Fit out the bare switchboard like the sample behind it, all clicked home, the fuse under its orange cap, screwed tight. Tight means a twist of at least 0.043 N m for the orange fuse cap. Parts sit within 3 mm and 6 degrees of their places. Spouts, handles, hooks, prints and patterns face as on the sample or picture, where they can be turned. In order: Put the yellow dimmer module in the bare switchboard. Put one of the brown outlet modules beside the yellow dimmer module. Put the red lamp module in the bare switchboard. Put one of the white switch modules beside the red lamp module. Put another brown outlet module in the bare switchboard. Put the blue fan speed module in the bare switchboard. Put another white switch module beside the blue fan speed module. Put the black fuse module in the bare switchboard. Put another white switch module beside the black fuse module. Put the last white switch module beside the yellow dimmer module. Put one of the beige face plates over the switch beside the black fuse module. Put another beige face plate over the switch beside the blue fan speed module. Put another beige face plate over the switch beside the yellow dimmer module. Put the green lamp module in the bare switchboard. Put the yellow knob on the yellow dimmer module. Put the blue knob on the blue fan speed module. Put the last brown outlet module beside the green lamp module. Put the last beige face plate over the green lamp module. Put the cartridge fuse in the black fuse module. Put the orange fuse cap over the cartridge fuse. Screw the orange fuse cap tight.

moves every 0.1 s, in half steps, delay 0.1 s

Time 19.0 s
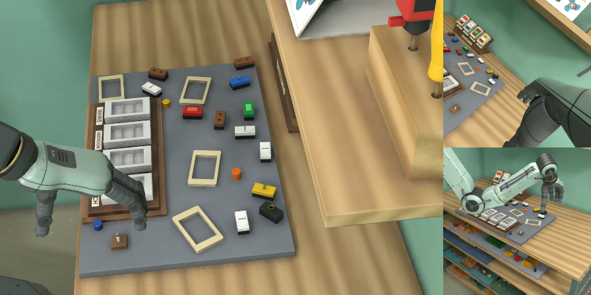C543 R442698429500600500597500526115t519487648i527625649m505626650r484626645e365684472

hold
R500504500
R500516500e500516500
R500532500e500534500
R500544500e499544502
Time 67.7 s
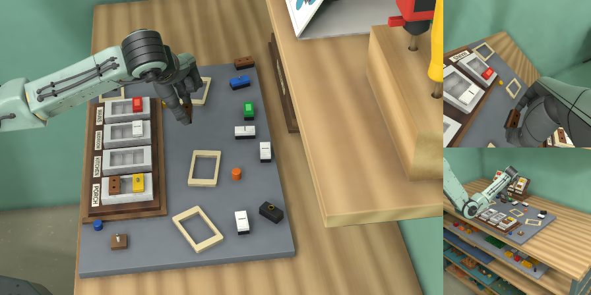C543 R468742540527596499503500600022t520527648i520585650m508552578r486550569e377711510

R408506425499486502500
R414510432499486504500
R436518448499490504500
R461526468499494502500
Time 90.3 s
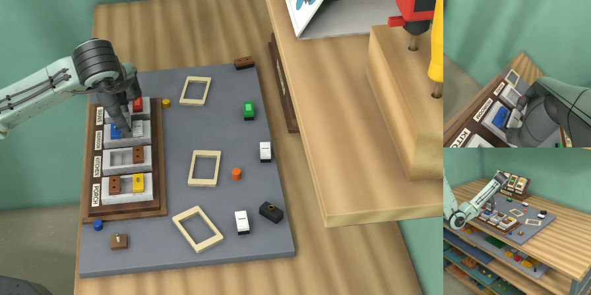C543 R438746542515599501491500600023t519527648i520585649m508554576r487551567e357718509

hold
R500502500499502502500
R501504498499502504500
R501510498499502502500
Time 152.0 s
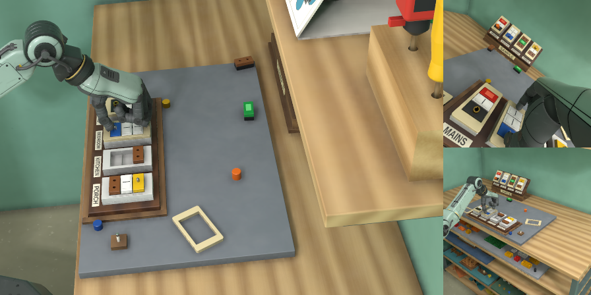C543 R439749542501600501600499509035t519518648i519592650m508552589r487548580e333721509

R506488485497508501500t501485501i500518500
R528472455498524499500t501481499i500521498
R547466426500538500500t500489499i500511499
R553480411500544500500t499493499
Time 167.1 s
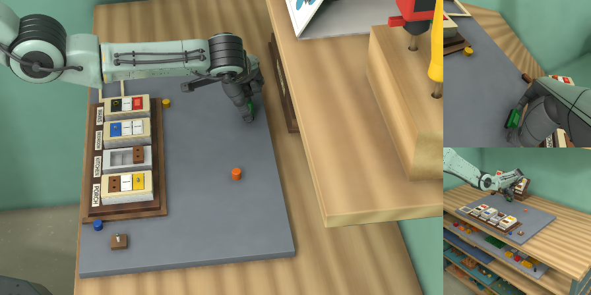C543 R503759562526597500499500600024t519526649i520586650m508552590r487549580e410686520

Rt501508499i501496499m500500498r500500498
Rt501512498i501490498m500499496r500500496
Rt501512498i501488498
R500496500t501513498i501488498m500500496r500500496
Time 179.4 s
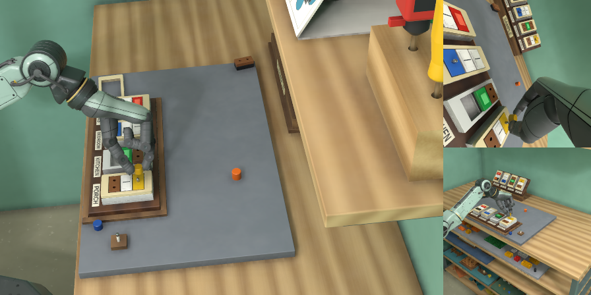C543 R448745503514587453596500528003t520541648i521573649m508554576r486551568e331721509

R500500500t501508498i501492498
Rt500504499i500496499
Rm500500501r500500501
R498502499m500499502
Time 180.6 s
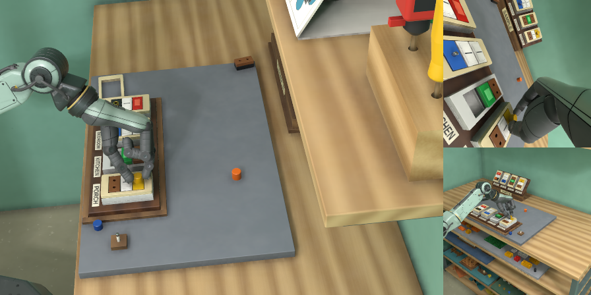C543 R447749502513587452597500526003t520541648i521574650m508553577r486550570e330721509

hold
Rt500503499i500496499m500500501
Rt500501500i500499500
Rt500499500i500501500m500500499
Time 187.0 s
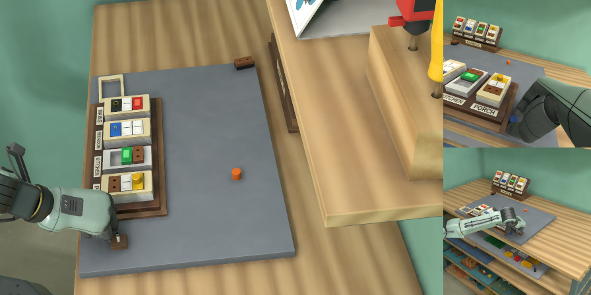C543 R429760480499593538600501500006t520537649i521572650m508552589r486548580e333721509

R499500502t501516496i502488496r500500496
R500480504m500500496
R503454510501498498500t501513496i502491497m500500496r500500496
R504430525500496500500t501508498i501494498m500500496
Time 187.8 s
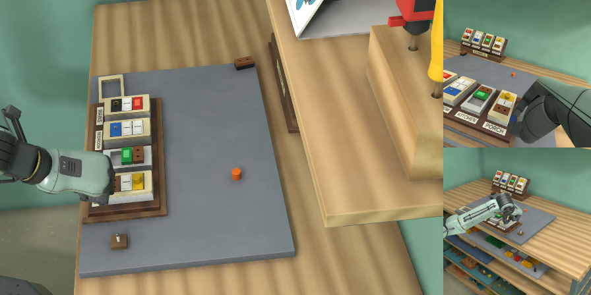C543 R430744491498593537600500504004t519539649i522571650m508553580r486548572e333721509

R507498612502486501500t502512497i502489497m500501497r500501497
R507502612503486499500t502513496i502487496
R507502612503486499500m500501498r500501498
R506504609503486499500r500502499
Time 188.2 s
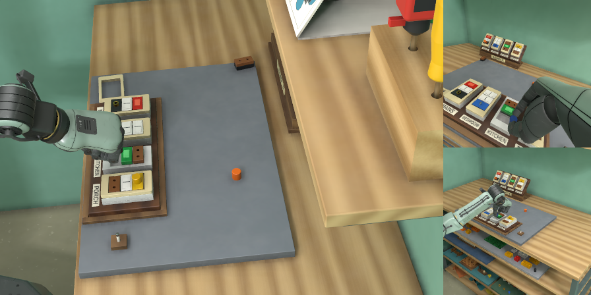C543 R431742516494593536599501515004t520539649i522570650m508554577r486550569e329721510

R507506601501488498500
R505514577501490498500
R503518550503494499500
R502514522
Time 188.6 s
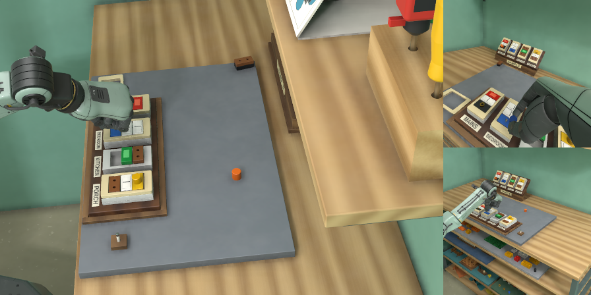C543 R433744537491593535597500525004t520539648i521570650m508554576r486552568e329721509

Rt502511497i502489496
Rt502510498i502491497
R500500500t502506499i501495499
Rt501506499m500500501r500499501
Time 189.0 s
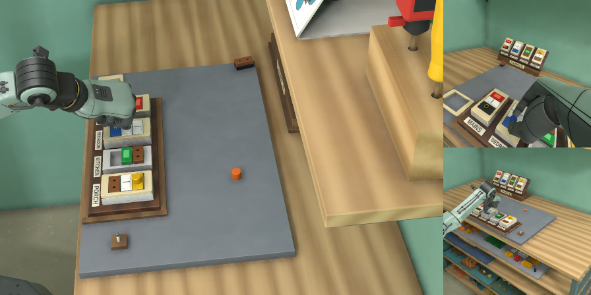C543 R433745540491593536597500525004t520539649i522570650m508554576r486552568e329721509

R502502501m500500502
R503504499i501493498r500499502
R503506499
R500510500
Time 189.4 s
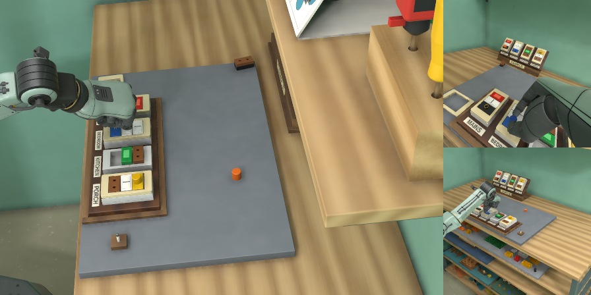C543 R433746540491593536597500525004t520539649i522572651m508554577r486551569e329721509

R500510500
R500510500
R500508500
R500506500
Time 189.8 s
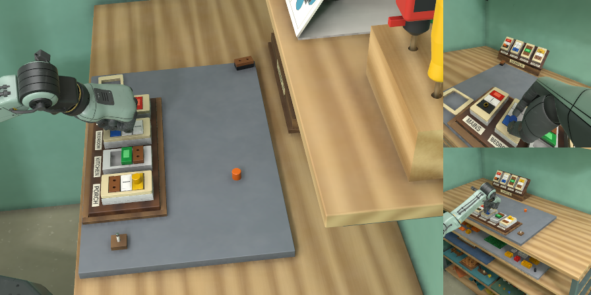C543 R433748540491593536597500525005t520539649i522571650m508554578r486551570e328721509

hold
hold
Rt501505499i500495499m500499501
Rt500502500i500498500m500500501
Rt500499500i500501500m500501500
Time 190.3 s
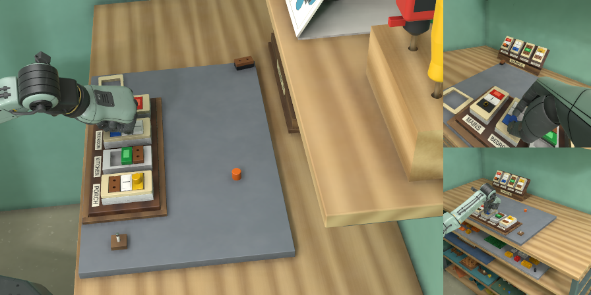C543 R433749540491593536597500525005t520539649i522571650m508554578r486551570e328721509

Rm500501499
Rt500499500i500501500
Rt500499500i500501500
Rt500497500i499504500
Rt500494499i499508499m500499503r500499503
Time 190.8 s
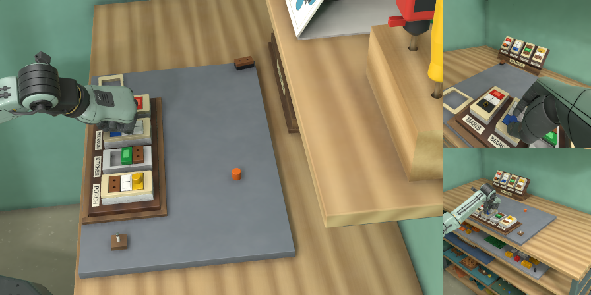C543 R433749540491593536597500525007t520537649i522572651m508554578r486551570e328721509

Rt500496499i499509499m500498505r500499506
Rt500498499i499508499m500499504r500498507
R500498500t500501500i499502500m500498505r500499506
R500490500i500499500m500498505r500499504
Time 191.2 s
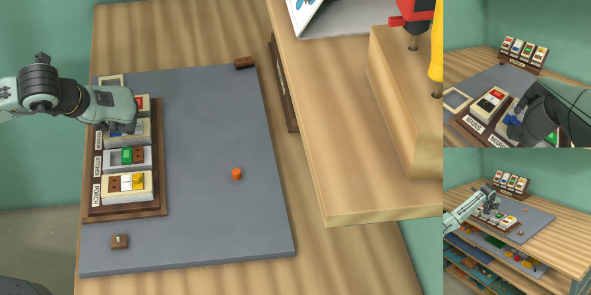C543 R433749540491593536597500525015t520532648i521581649m508553582r486549575e328721509

R499482502498498499500t500502500i500501500m500500507r500500503
R498482506486498497500t500505500i500498500
R497486509474500495500i500497501
R496490511469500493500i500497500
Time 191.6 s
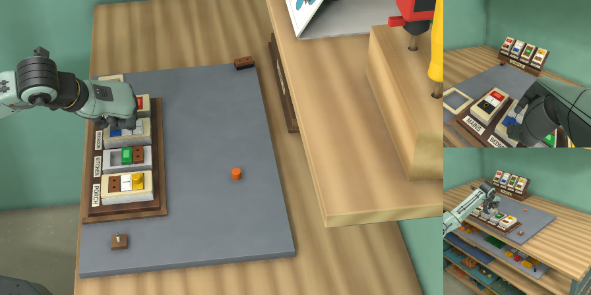C543 R433746540491594532597500526013t520535649i520582649m508552588r486549580e329721509

R497496509467500490500t499504500i500496500
R499500508467500490500i500495500
R500502506471500491500t499504500i500496500
R499502504482500496500t500504500i500496500
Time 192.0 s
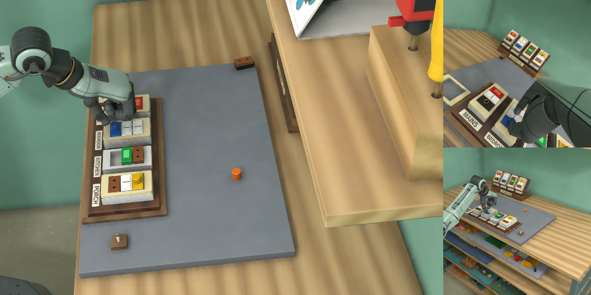C543 R433745541498600508597500526006t519540649i521577650m508552589r486549580e328721508

R499502502t500504500i500495500
R500504500t500504500
R500508500t500504500i500495500
R500512500t500504500i501495500
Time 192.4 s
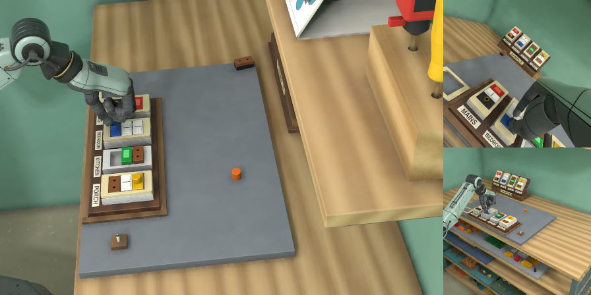C543 R433746541500600500597500526000t519544649i521571650m508552589r486549580e328721508

R498514499t500504500i500495500
R498520499t500505500i500499500
R500526500t501504498i501495498r500500499
R500528500t501506497i501493497m500500497r500500497
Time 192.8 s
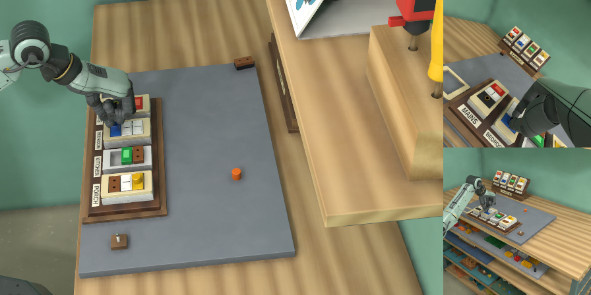C543 R433746541500600500597500526000t519546649i521568651m508552589r486549580e328721508

R500530500m500499496r500500496
hold
Rm500500496r500500497
hold
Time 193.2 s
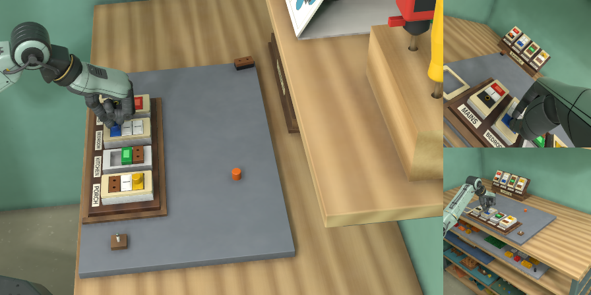C543 R433747541501600501597499526000t519545648i522567650m508552586r486549576e327721508

hold
R498532499r500501499
R498538499
R498542499
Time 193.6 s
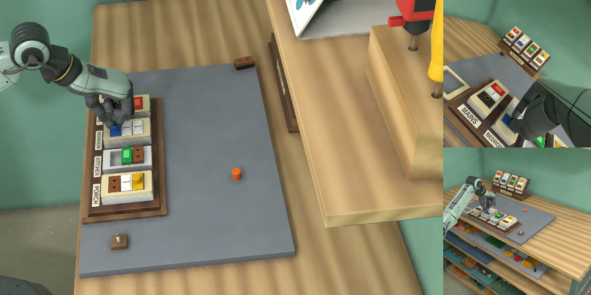C543 R433747541501600501597499525000t518545648i522567650m508552583r486549574e327721508

R498542499
R498544499
hold
hold
R503512503t502504500i501497499
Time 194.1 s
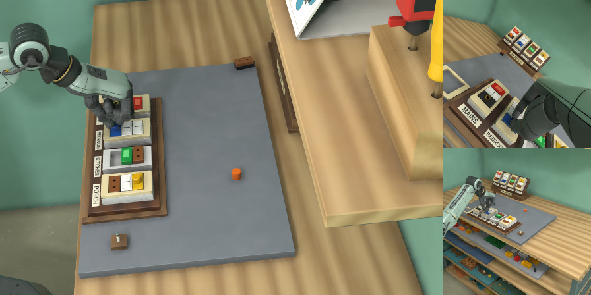C543 R433747541501600501597499525000t518546648i522568650m508552583r486550574e327721507

R511484511t501491501i499509500m500500502r500499502
R543474540504500501500t501477501i498521500m500500503r500499505
R571476567508498501500t500473501i497527501r500499506
R583486580510498502500t500480500m500500503
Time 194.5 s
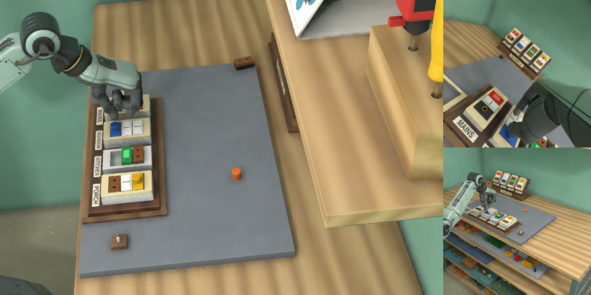C543 R439744547499600502597500526015t519533649i521580650m508552585r486549577e334721509

R587496582510500502500m499500503
R589500582510500502500m499500503
R589500582510498502500
R587498582510498502500m500500501
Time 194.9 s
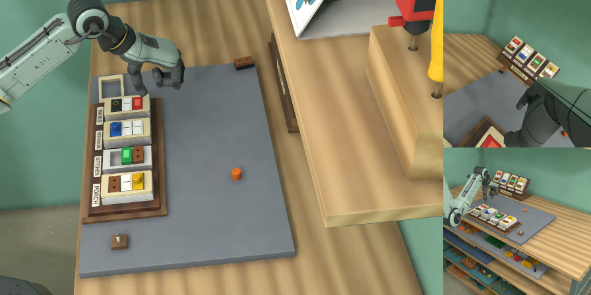C543 R458743565497600509596501527035t519519649i519594650m508552589r486548580e355718518

R588498580511500500500
R587500582511500500500
R587500582510500502500
R583498576510500502500
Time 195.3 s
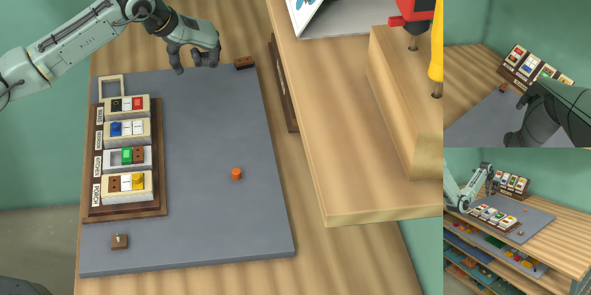C543 R478743583494599515596501527036t519518649i519594650m508552589r486548580e375711527

R578498572511500500500
R567504561509500499500
R556512551507500498500
R551518547507500498500
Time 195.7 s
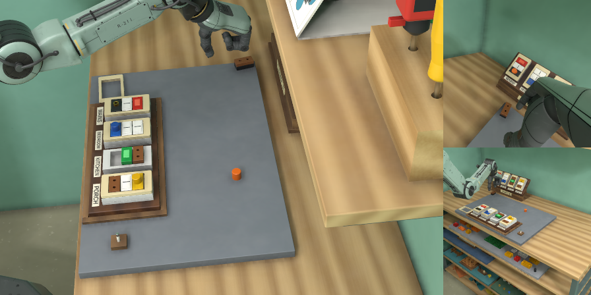C543 R494743598492597521596502528036t519518649i519594650m508552589r486548580e391698536

R543526540
R532540529504502500500
R519538518
R507518505
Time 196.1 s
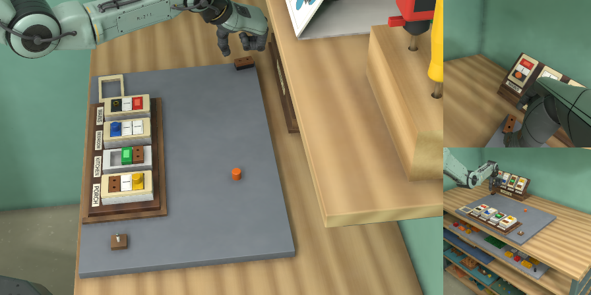C543 R502750606491597524596502528036t519518649i519594650m508552589r486548580e401688542

R501504498501500496500
hold
hold
R502508501
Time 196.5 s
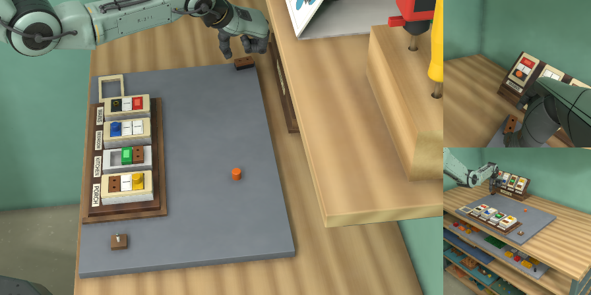C543 R502751606493597525596500528036t519518649i519594650m508552589r486548580e402687542

R502518501
R500522500
R498522499
R498518499
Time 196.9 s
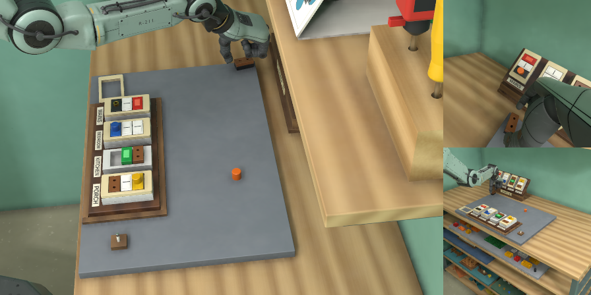C543 R503755607493597525596500528036t519518649i519594650m508552589r486548580e403686543

R500516500t500502500i500497500
R502510501t500505500i500494500
R500506500t500509500i500491500
Rt501511500i501489500
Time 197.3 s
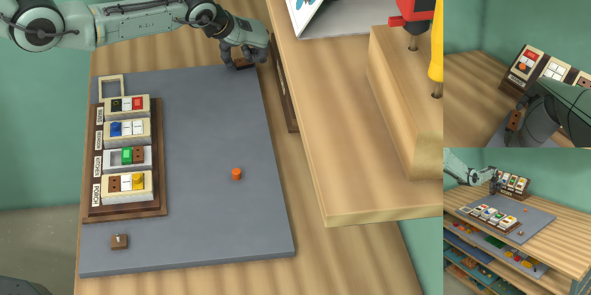C543 R503758607493597525596500528031t519521649i519591650m508552589r486548580e403685543

Rt500509500i500494500
Rt500499500i500498500
Rt500502499i501493498m500500499r500500499
Rt501507498i502488497m500500496r500500496
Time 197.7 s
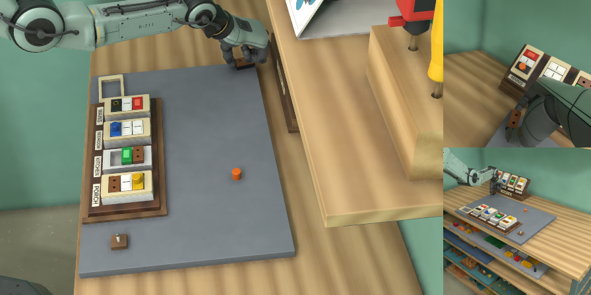C543 R503758607493597525596500528024t519526649i520586651m508552589r486548580e403685543

Rt501513497i502486497
R500496500i501489498m500500496r500500496
R499476497500502500500t501514498i501488498m500500496r500500497
R496454494500504500500t501513498m500500496r500500497
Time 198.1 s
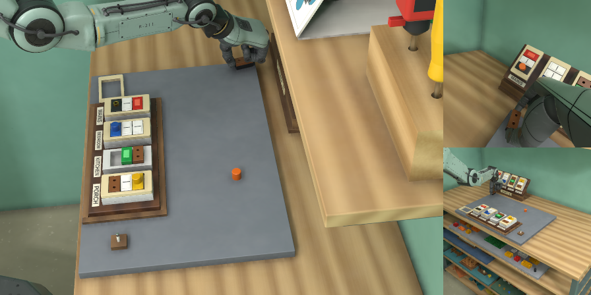C543 R502758606493597525596500528023t519526648i520584650m508552585r486549575e403685543

R488444487500508500500m500500496r500500497
R481446478499514502500m500500496r500501497
R478448473499516502500
R470460461500522500500m500500497r500501497
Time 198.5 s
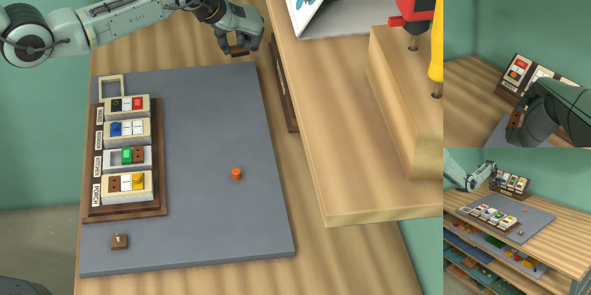C543 R500746603495597525598500520023t519527649i520584650m508552579r486549572e397692540

R458480446500530500500
R448492438499536502500m500501498r500501497
R442496427499542502500
R433500415499548502500
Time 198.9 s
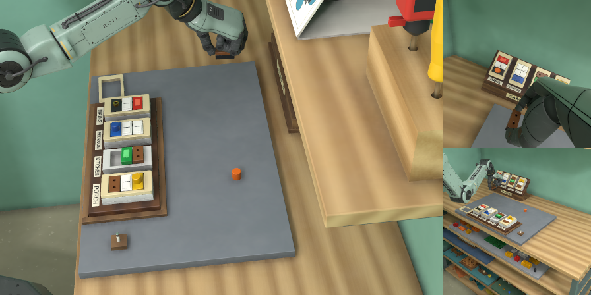C543 R490741591502596526600500496023t519527649i520584650m508553577r486550569e385703535

R427502411499552502500m500501499r500501499
R427502411499554502500
R427502409497554501500
R427502409497552501500
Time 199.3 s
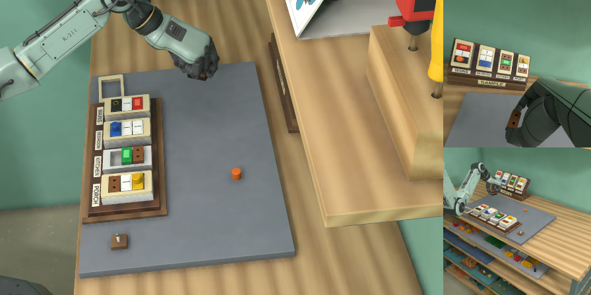C543 R474740571512596525590500457023t519527649i520584650m508554576r486551567e368713528

R428504411499552504500
R428504411499554504500
R428502411497554501500
R428502411497552501500
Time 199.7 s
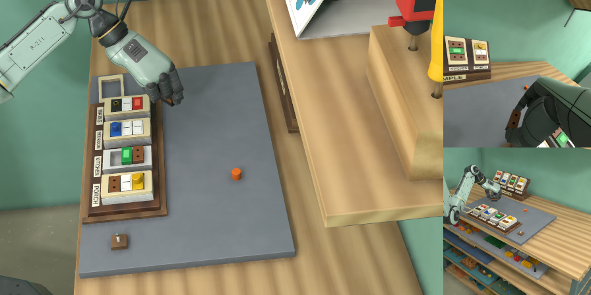C543 R459741551520596518566501425023t519527649i520584650m508554576r486551567e356718522

R428502411497552503500
R429504409499554504500
R432506413499552502500
R436510419497548501500
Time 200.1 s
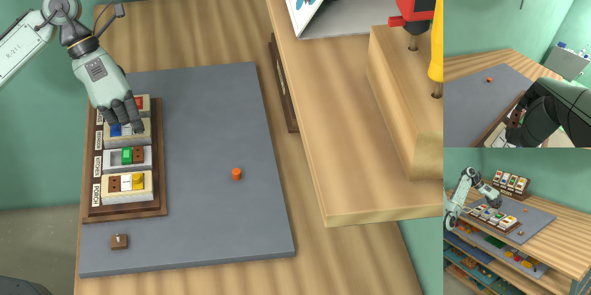C543 R443741532525596510532501405023t519527649i520584650m508554576r486551567e346720516

R453522442497536503500
R476534467499520504500
R490528486499510502500
R497512497
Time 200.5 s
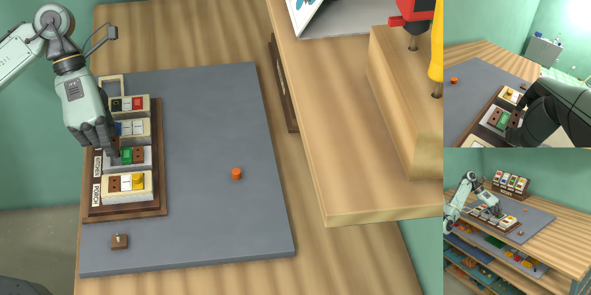C543 R434746521526596503510501400023t519527649i520584650m508554576r486551567e340721513

hold
hold
R500502500
R499506502498500499500
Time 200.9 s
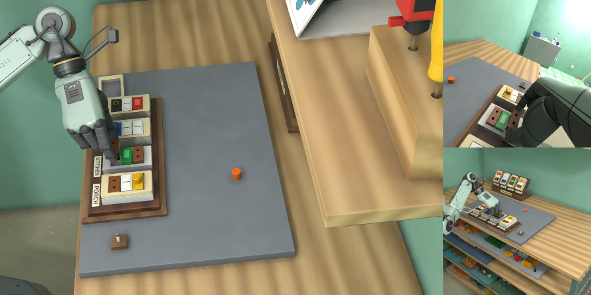C543 R434747520526596503509501400023t519527649i520584650m508554576r486551567e340721512

R497510501
R498516499
R500518500
R500516500
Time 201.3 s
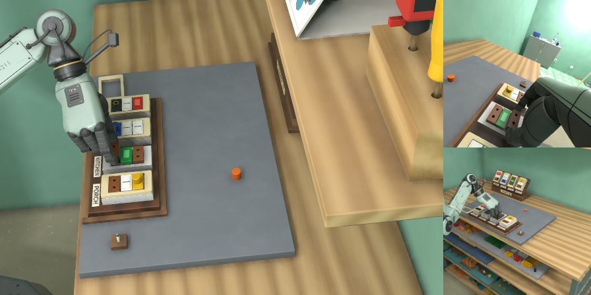C543 R433749520526596502509500400023t519527649i520584650m508554576r486551567e339721512

R500512500
R500508500
hold
hold
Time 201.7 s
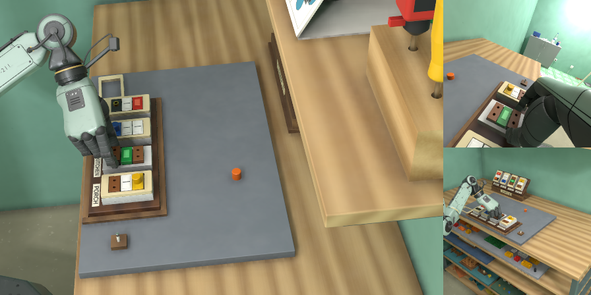C543 R434751520527596502509500400023t519527649i520584650m508554576r486551567e338721512

R500500500
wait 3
Rt501508499i501492499
Rt500501500i500499500
Rt500499500i500501500
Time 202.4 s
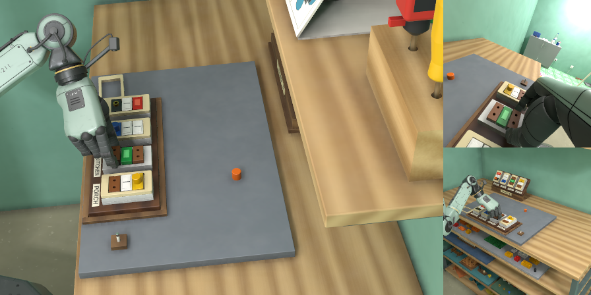C543 R434751521527596502509500400024t519526649i520584650m508554576r486551567e338721512

hold
Rt500499500i500501500
Rt500499500
Rt500496500i500504500
hold
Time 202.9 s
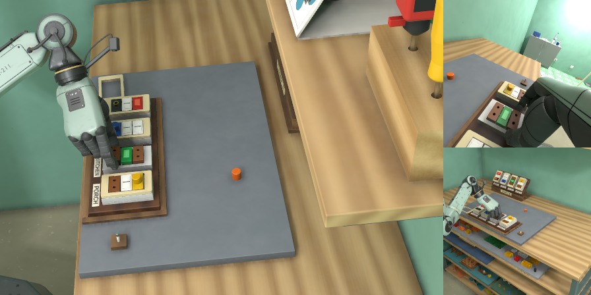C543 R434751520526596502509500400027t519524649i519586650m508554576r486551567e338721512

Ri500504500m500499502r500499502
Rt501500500m500499507r500498506
R500496500t500501500m500498509
R500490500m500499509r500499507
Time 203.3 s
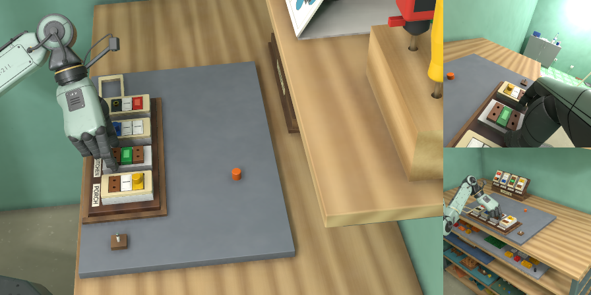C543 R434751520526596502509500400031t519521649i519590650m508553580r486550571e338721512

R500484500t500504500i500496500m500500508r500499508
R501484498499500502500t500507500i500492500
R501488496500500504500t500510500i501489500
Rt500511500i501488500
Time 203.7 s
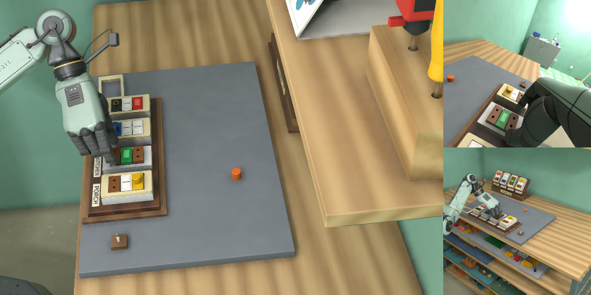C543 R434748520526597502509500400024t519526649i520586650m508552589r486548580e339721512

R500500500499500504500t500511500i501493500
R502500501499500504500t500509500i501493500
R502500501t500503500i501495500
R502502501501500503500i500497499
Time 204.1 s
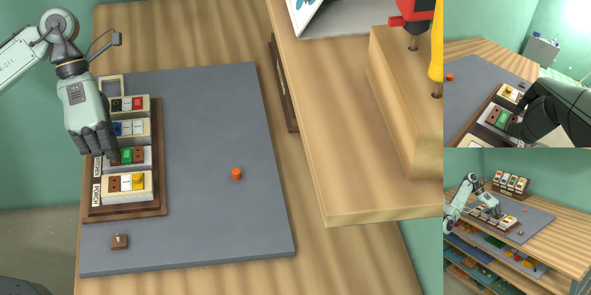C543 R434748520523597502509500400006t520539649i521575651m508553590r486548580e341721513

R500502500500500504500t500505498i500493498m500500499r500500499
Rt500502500i500499500m500499500r500500499
Rm500499500r501500500
R500502500m500500501r500500501
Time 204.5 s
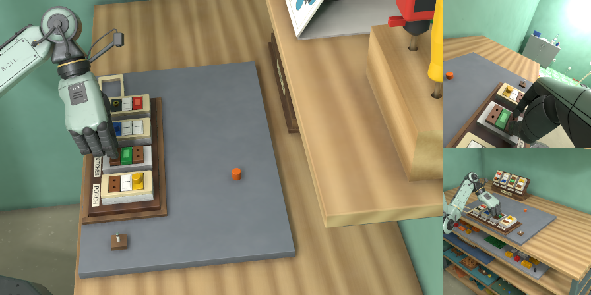C543 R434748520521598502509500400001t520541648i521571650m508552589r486548579e342721513

hold
R500506500
R500510500
R500516500
